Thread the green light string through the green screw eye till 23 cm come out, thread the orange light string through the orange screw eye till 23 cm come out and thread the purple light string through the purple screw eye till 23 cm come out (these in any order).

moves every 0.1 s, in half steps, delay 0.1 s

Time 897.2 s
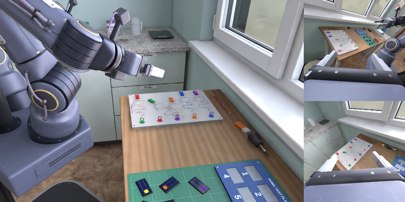C531 R491559397547547575582508443110e402492381 L429565491572538441449471419110e341494484

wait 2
R498504499497498498500
R497510501492492498500
R496516502487486495500 L498498499
R496522502482482491500e514496499 L499498497
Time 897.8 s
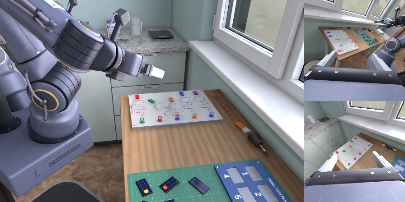C531 R490561397544550574585504447110e403492381 L429565491572537441449471419110e342494484

R493528503476476490500e518494501
R493534503470470487500e523492497
R492540502467464485500e525492494
R490544501465456481500e529492494
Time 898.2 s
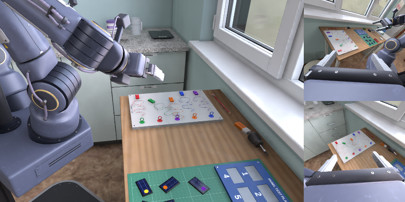C531 R489567398536560572592489463110e406491380 L429565491572537441449471419110e341494484

R488546500461448479500e532494493
R487550495459440478500e535492493
R488550493460434476500e537492492
R489552491461426475500e543492491
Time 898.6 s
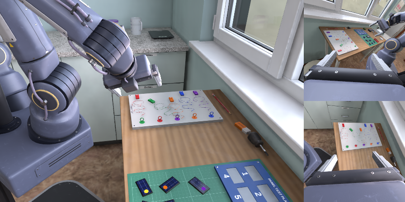C531 R487579397516577562594469514110e415489378 L429565491572537441449471419110e341494484

R488552488463418473500e545494492
R493550484464410471500e546496493
R496548484466402471500e548496494
R501546482468394472500e553498492
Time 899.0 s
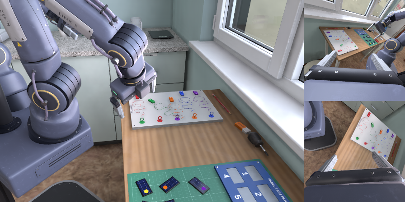C531 R485589395499590544557464574110e425488376 L429565491572537441449471419110e341494484

R506544482471390474500e553498492
R514540485476386474500e553502492
R519538488479380476500e557504494
R525536494483376478500e557506494
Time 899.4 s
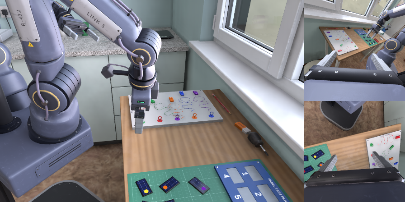C531 R488598392489597521476477594110e437489375 L429565491572538441449471419110e341494484

R531532500486374480500e556508496
R535530507488374481500e556510496
R540528515491372483500e556510496
R541526525492374486500
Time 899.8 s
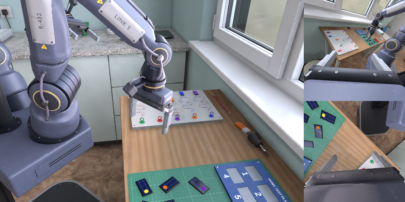C531 R495605393492600502408492538110e449491374 L429565491572538441449471419110e341494484

R542524534494374487500
R543524544497374486500
R540520550497380486500
R537518555497382486500e548520498
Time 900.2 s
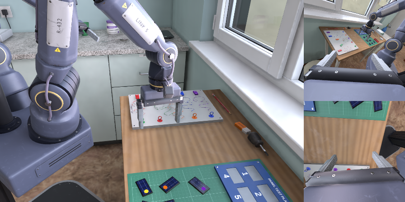C531 R504610401501600496408500461110e457493374 L429565491572538441449471419110e341494484

R533516562498390487500
R529514564498394487500
R525510568499400486500
R518506567499408486500
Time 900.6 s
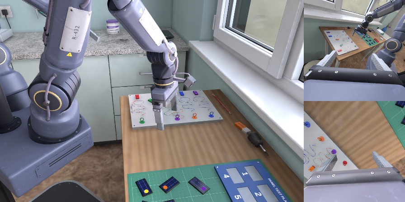C531 R511614415514599500472504404110e469498374 L429565491572538441449471419110e341494484

R514504566501414487500e533520499
R511504564501420487500e534520497
R507502558501430487500e531518500
R505500554501438487500e524514503
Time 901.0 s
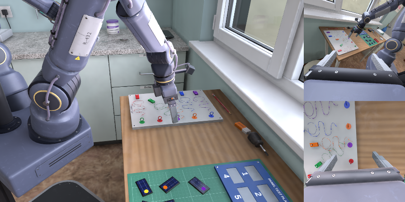C531 R514615427520598509524504403110e474501374 L429565491572538441449471419110e341494484

R503498546503450488500e519514504
R500498539502458489500e515512502
R498496531501466491500
R497498524501476494500
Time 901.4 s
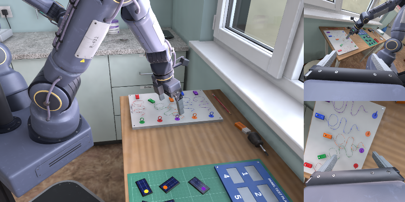C531 R515615438523596518559501419110e479504375 L429565491572538441449471419110e341494484

R498498515502484497500
R499498506501492498500
hold
hold
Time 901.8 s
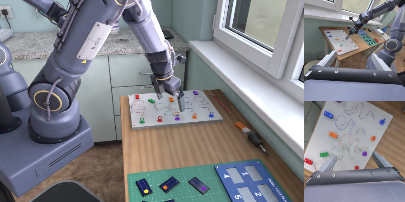C531 R515614440523595520565500424110e480505375 L429565491572538441449471419110e341494484

hold
hold
R497498498
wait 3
R498502499500502500460
R499506497500502500460
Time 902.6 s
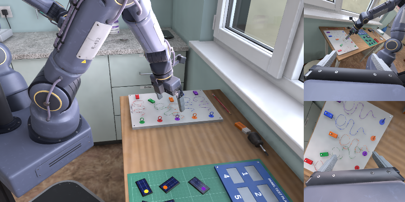C531 R515614440523595520565500424110e480505375 L429565491572538441449471419110e341494484

R499508497500502500460
R499508497
R498510499
R498510499500502500460
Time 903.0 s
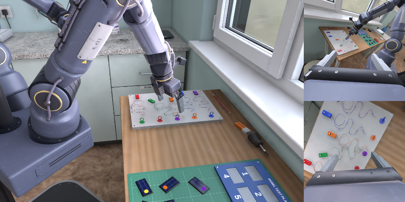C531 R515616439523595520564500423089e481506376 L429565491572538441449471419110e341494484

R499508497500502500460
R499510497500502500460
R499524497501502498460
R498536499
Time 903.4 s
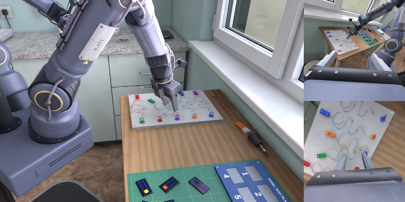C531 R515619439524595519563500422031e483507377 L429565491572538441449471419110e341494484

R497530501500500500500
R498518499
R498510499
R498506499
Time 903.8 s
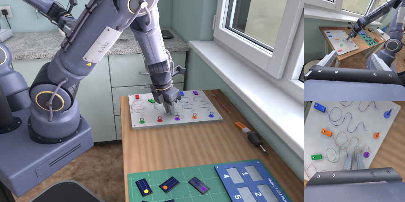C531 R515625439524595519563500422013e487510379 L429565491572538441449471419110e341494484

hold
R498502499
hold
hold
